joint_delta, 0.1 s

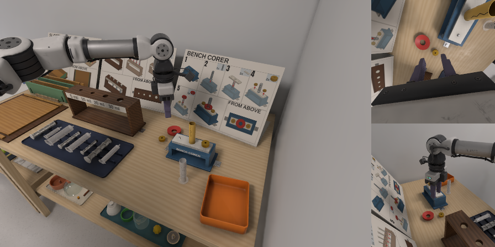R joints -17 104 96 76 75 87 2, 808 -222 138, 1 -1 -100, -87 -50 0, 39. Torso joints 661. Base. Camera 272 -501 529, 74 29 -60, 36 -93 -1

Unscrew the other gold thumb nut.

R557489488413516530781500
